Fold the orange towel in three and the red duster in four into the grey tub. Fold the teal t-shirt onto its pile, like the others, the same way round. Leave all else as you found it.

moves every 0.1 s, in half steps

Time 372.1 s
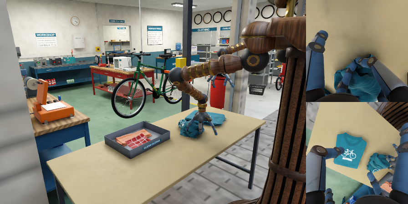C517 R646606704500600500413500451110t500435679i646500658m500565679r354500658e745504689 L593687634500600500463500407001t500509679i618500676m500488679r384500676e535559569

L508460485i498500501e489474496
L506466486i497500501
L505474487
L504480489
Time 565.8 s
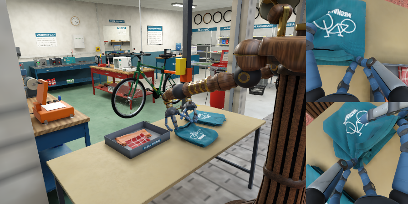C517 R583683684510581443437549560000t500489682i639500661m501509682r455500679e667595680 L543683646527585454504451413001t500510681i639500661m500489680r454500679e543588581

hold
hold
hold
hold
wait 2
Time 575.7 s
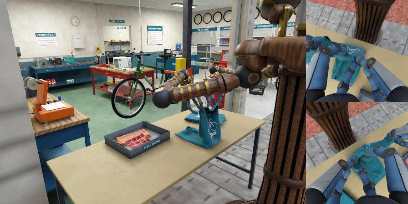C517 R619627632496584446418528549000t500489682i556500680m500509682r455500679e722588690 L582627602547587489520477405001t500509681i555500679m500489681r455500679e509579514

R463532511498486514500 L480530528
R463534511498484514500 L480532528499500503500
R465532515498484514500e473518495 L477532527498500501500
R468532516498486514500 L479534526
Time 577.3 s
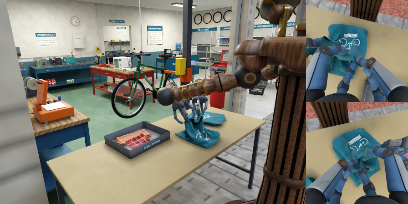C517 R594657655497581442410522536000t500489682i555500679m500509682r455500679e701599686 L560657627541588476513468406001t500509681i555500679m500489681r455500679e517585541

R494530538501514484500 L478532524492506506500
R493530539504512485500 L477532525493506508500
R492530538504512485500 L477530525495506507500
R489528537504512485500 L477528525492506506500e528494562
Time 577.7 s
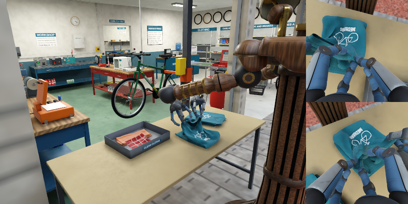C517 R593665664501582443417533545000t500489682i555500679m500509682r455500679e695597687 L555665633536588468510462408001t500509681i555500679m500489681r454500679e521585552

R489528537503512483500 L477530527492508506500e533494562
R490530538503512483500 L477530527493508508500e536498565
R487530537504514485500 L477532527493506508500e541502565
R486530536504514485500 L476530528493506508500
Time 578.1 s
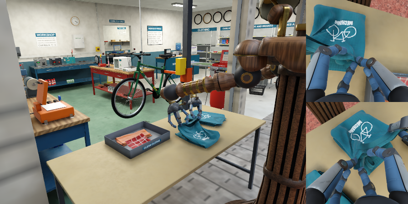C517 R590671673506582443427542553000t500489682i555500679m500509682r455500679e686595686 L549672639531587460507456410001t500509681i555500679m500489681r455500679e528584565

R485532532505510487500 L477532527494506505500
R484532530504508489500 L479532526495506504500
R485530528501506493500 L481530520497504504500
R486528522500504496500 L482528518499504503500
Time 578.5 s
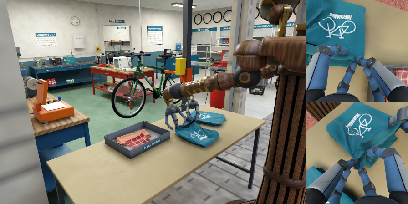C517 R586679681509582443435548558000t500489682i555500679m501509682r455500679e675595683 L544679645527585455505452412001t500509681i555500679m500489680r454500679e538586577

R489522514501504497500 L486524513
R493514508 L493516508499502503500
R497506504 L497506504
R500500500502500499500
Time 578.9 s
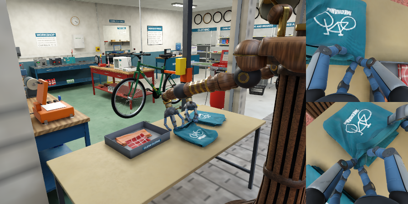C517 R585683684509581443436549559000t500489682i555500679m501509682r455500679e669596680 L542683648526585454504451413001t500509681i555500679m500489680r455500679e545588583

hold
hold
hold
R501496497
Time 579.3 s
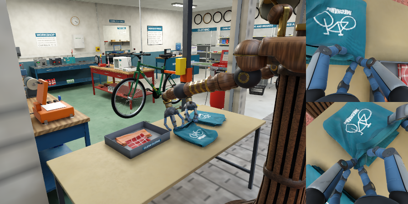C517 R584683684510582443436549560000t500489682i555500679m501509682r455500679e669596680 L542683648525585454504452412001t500509681i555500679m500489680r455500679e545588583

hold
L502498495
hold
hold
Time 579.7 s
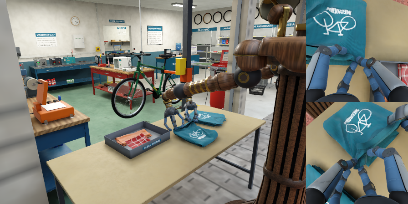C517 R584683684510582443436549560000t500489682i555500679m501509682r455500679e669596680 L542683648525585454504452412001t500509681i555500679m500489680r455500679e545588583

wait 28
Lt500481487m500529480
Lt500509500m500493501
Lt500510500
Lt500507499
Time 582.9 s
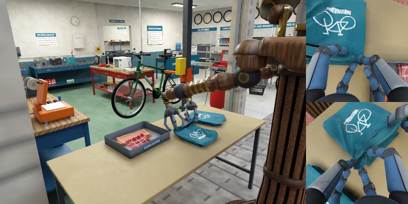C517 R584683684510582443436549560000t500489682i555500679m501509682r455500679e669596680 L542683648525585454504452412012t500517680i555500679m500485681r455500679e545588583

Lt500502499m500493501
Lm500493501
Lm500493500
Lm500492500
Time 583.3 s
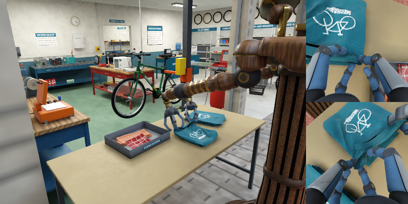C517 R584683684510582443436549560000t500489682i555500679m501509682r455500679e669596680 L542683648525585454504452412020t500518679i555500679m500477681r455500679e545588583

Lm500492500
Lm500493500
Lm500493500
Lm500493500
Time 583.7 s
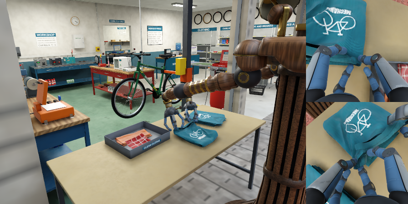C517 R584683684510582443436549560000t500489682i555500679m501509682r455500679e669596680 L542683648525585454504452412029t500518679i555500679m500469681r455500679e545588583

Lm500493499
Lm500493499
Rt500513490m499478486 Lm500493499
Rt500491501m499507502 Lm500493499
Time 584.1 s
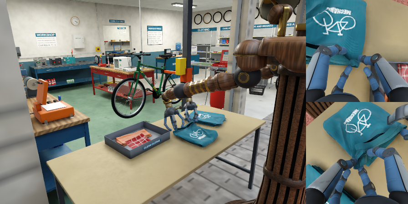C517 R584683684510582443436549560001t500488681i555500679m501508682r455500679e669596680 L542683648525585454504452412037t500518679i555500679m500461680r455500679e545588583

Rt500490501 Lm500492499
Rt500496498m500507502 Lm500493499
Rm500507501
Rm500507501
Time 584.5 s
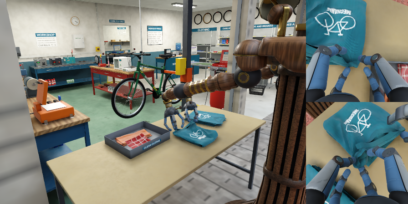C517 R584683684510582443436549560014t500483679i555500679m500516683r455500679e669596680 L542683648525585454504452412044t500518679i555500679m500454679r455500679e545588583

Rm500507501
Rm500507501
Rm500508501
Rm500508501
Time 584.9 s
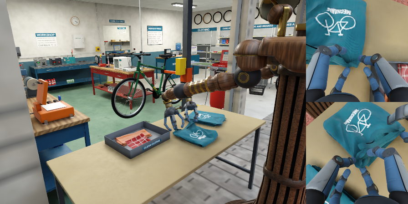C517 R584683684510582443436549560023t500483679i555500679m500525685r455500679e669596680 L542683648525585454504452412045t500518679i555500679m500453679r455500679e545588583

Rm500508500
Rm500508500
Rm500508500
Rm500507500
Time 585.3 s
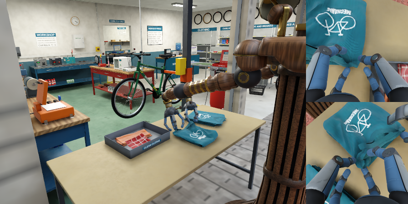C517 R584683684510582443437549560032t500483679i555500679m500534685r455500679e669596680 L542683648525585454504452412045t500518679i555500679m500453679r455500679e545588583

Rm500507499
Rm500507499
Rm500507499
Rm500507499
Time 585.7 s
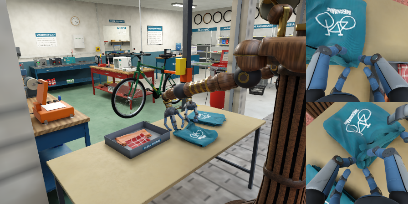C517 R584683684510582443436549560040t500483679i555500679m500542683r455500679e669596680 L542683648525585454504452412045t500518679i555500679m500453679r455500679e545588583

Rm500507499
Rm500507498
Rm500506498
Rm500503498
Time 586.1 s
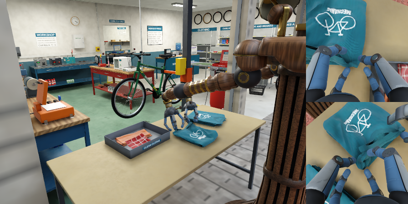C517 R584683684510582443437549560047t500483679i555500679m500549681r455500679e669596680 L542683648525585454504452412045t500518679i555500679m500453679r455500679e545588583

Rm500499497
hold
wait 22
R501486502503500501500 L500484500
R499470507 L500468504503500501500
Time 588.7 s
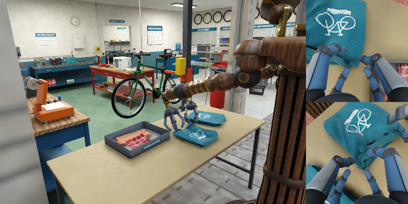C517 R584682684510582444436549560045t500483679i555500679m500547679r455500679e670595681 L541682648525585454504452413045t500518679i555500679m500453679r455500679e545587583

R498454510505500502500e499470512 L498454510505500502500
R499444512507500501500 L496446511506500504500
R498444514507500501500 L496444511504500505500e495468507
R499452512505500502500 L498452510504500503500e500468513
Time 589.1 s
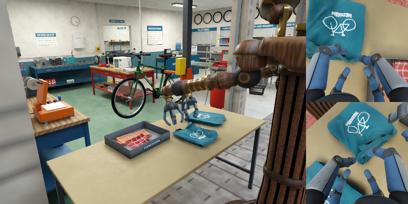C517 R584671688509585448436545562045t500483679i555500679m500547679r455500679e673589685 L540671651523588457505455411045t500518679i555500679m500453679r455500679e540581581

R499462507 L499462507e505480511
R498472505501500502500 L500472504503500501500
R499484503
L499494498
